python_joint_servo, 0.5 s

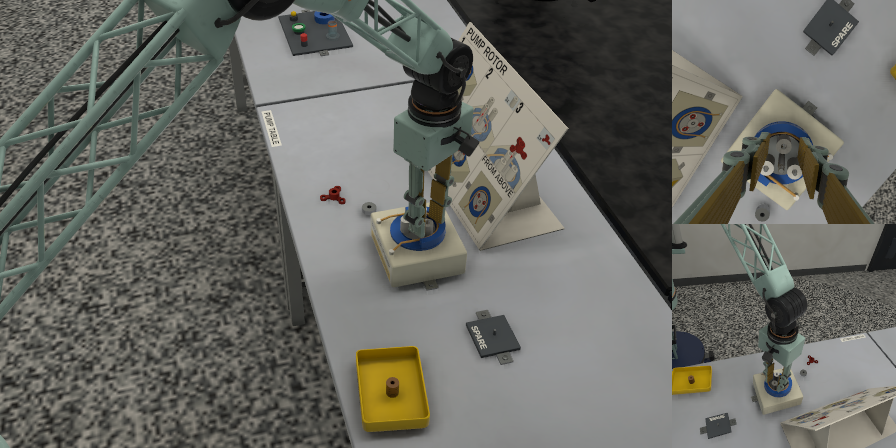R joints -31 57 78 0 45 -89, 828 486 114, 0 0 -100, -86 -51 0, 44. Torso joints 207. Camera 437 -581 1140, 14 72 -68, 97 -22 -3
arm.servo_j([-0.546, 0.992, 1.361, 0.003, 0.788, -1.557])
arm.gripper.move(0.044)
torso.move(0.207)

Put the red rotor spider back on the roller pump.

arm.servo_j([-0.579, 0.938, 1.346, 0.003, 0.858, -1.524])
